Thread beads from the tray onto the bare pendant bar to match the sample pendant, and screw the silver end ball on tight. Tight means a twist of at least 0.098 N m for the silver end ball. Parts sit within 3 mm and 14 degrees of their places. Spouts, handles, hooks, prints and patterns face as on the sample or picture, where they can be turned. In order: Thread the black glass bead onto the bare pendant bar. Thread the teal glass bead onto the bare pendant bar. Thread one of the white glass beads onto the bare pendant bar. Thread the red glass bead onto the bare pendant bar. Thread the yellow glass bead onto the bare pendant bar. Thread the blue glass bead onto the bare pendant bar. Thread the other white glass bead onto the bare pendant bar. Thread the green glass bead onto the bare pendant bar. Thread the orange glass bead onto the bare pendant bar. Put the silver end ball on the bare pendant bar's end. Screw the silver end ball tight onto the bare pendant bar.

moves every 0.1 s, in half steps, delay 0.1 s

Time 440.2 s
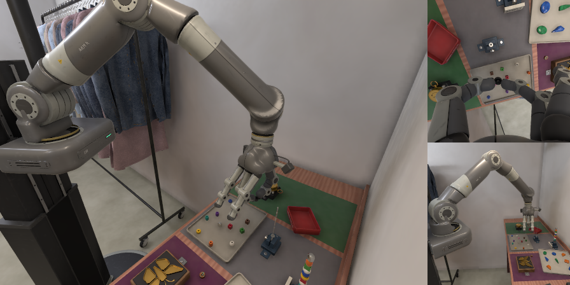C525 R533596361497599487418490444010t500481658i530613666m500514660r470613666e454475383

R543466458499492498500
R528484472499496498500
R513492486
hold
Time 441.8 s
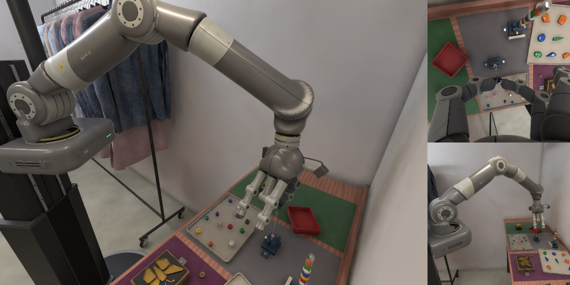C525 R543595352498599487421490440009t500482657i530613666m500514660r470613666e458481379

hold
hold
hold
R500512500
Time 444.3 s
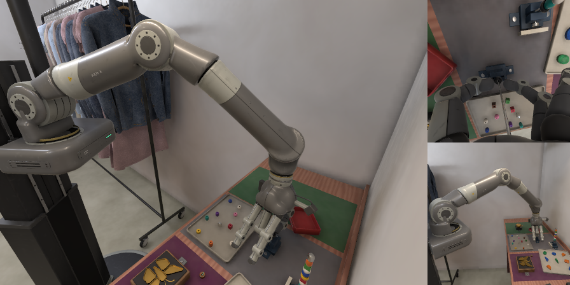C525 R543622352498599487421490440017t500479657i530624658m500519660r470624658e465497378

R498500501
R489494505
R476488512500498500500
R452488523502492499500
R431492535506488500500
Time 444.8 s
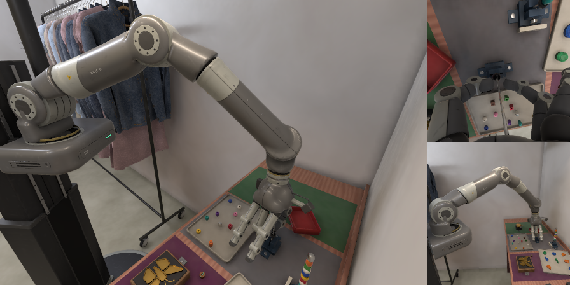C525 R539621354498599487422491438017t500479657i530624657m500519660r470624657e463490379

R419494540506484500500
R414498541506484500500
R412504544506484500500
R414508543506484500500e469456492
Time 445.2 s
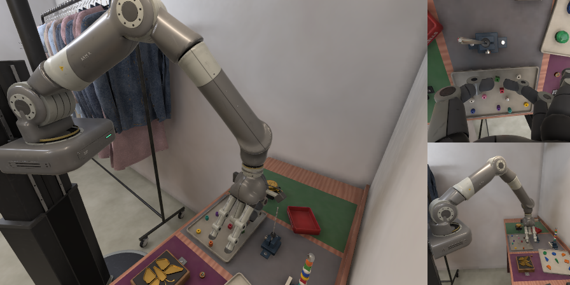C525 R521620363500600492430494429017t500479657i530624657m500519660r470624657e455476380

R414510541509482502500e472462487
R416514541509482502500e477470492
R419518540507484502500e482480494
R429522535505486503500e490488494
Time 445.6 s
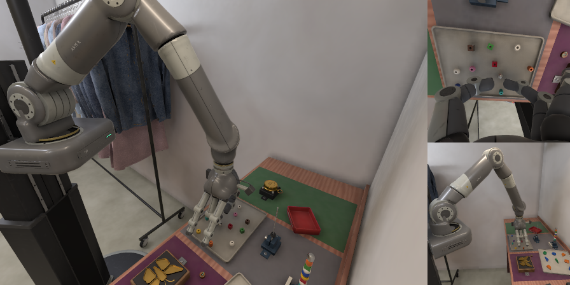C525 R504623372501600497439498421017t500479657i530624657m500519660r470624657e450470379

R451522525504492501500e499498496
R474522513
R489514505
R496504501501500502500
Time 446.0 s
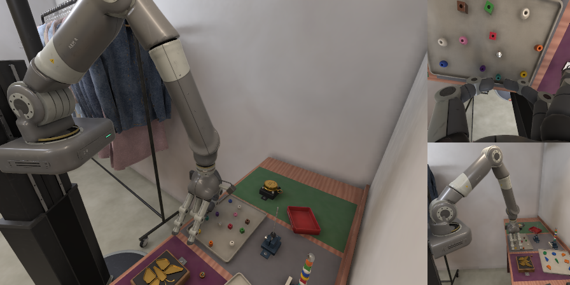C525 R492628378501600500444500417017t500479657i530624657m500519660r470624657e450469378

R500500500
hold
hold
R500508500
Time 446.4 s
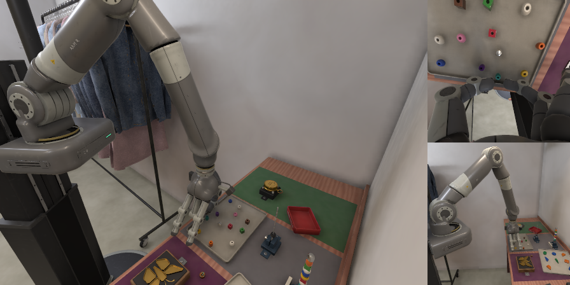C525 R492628378500600500444500417017t500479657i530624657m500519660r470624657e450469378

R500516500
R502518499
R499518498
R499516498
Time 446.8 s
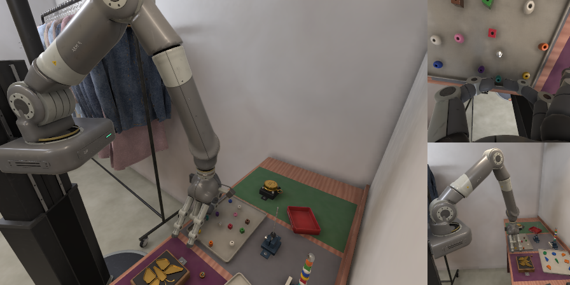C525 R492631378500600500444500417017t500479657i530624657m500519660r470624657e451472378

R500512500
R500506500
hold
hold
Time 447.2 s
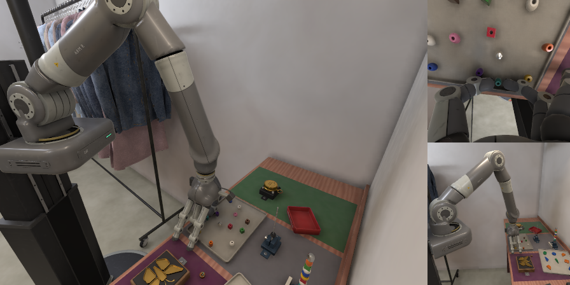C525 R492634378500600500444500417017t500479657i530624657m500519660r470624657e453474378

Rt500505501m500495500
hold
Rm500495500
Rt500499500m500499500
Rt500500498i500497503m500498498r500497503
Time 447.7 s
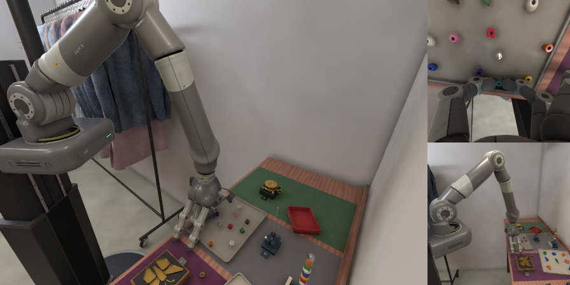C525 R492633377500600500444500417010t500483659i530624657m500516661r470624657e453474378

Ri500494505r500494505
Rt500502499i500493506m500497499r500493506
Ri500494505r500494505
Ri500495504r500494504
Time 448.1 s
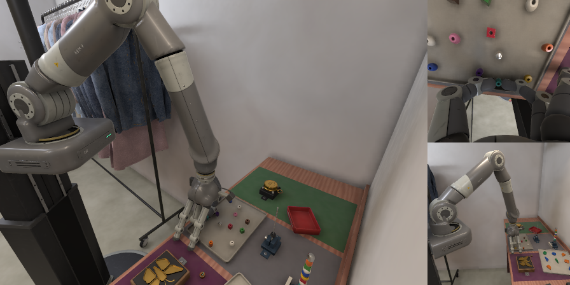C525 R492634377500600500444500417010t500482657i530619662m500515660r470619662e453474378

Ri500496503
Rr500497502
R500494500
R500482500
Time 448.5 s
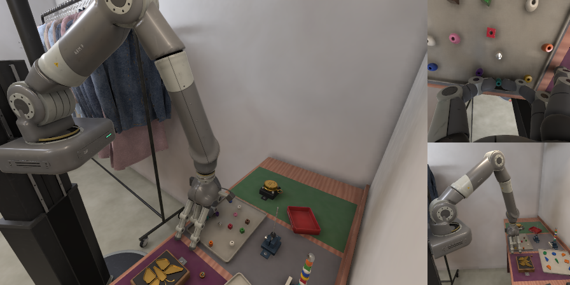C525 R492633377500600500444500417009t500482658i530614665m500515660r470614666e453473378

R505470497
R514460492
R533450483500506500500
R557442473500512500500
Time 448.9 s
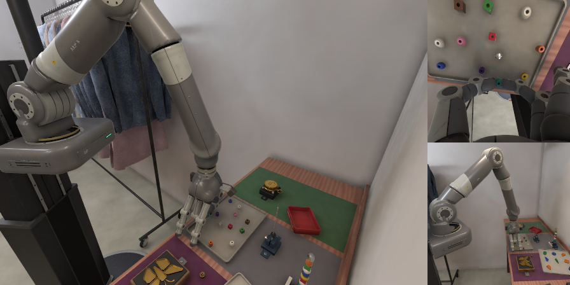C525 R494626376500600500444500417009t500482658i530614665m500515660r470613666e449468378

R573438464500514500500e489492482
R579436461501516502500
R578438459500516500500
R581440460500516500500
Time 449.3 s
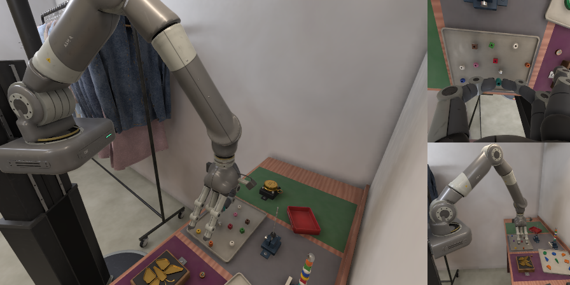C525 R511612368500600500434500425009t500482658i530614665m500515660r470613666e447467375

R581442460500516500500
R582442458500516500500
R582444458500516500500
R581448460499516498500
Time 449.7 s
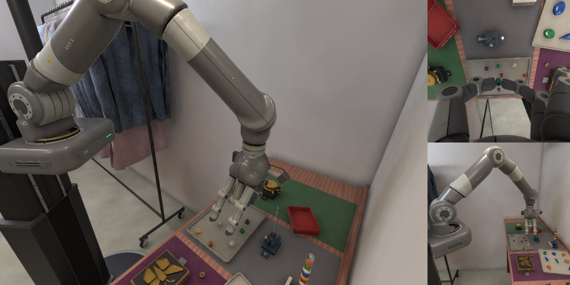C525 R526600360499600500427499432009t500482658i530614665m500515660r470613666e450471374

R568460468499512498500e521534486
R548476477
R527488485500502500500
R511496495
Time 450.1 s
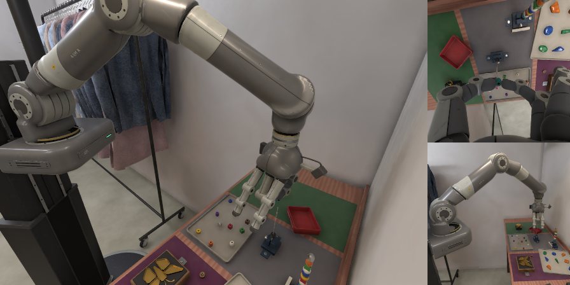C525 R541591353499600500421499439009t500482658i530614665m500515660r470613666e455478371

hold
R499500502499500498500
hold
hold
